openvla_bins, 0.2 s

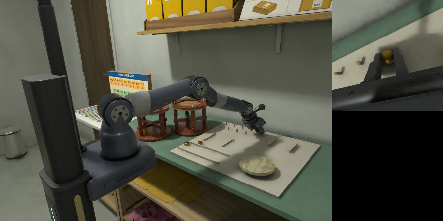R 531 115 1331, 58 58 56, 55 22 -80, 25. Base. Camera 583, -7 -95 -31

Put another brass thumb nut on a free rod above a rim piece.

127 118 125 128 126 127 0 128 128 128
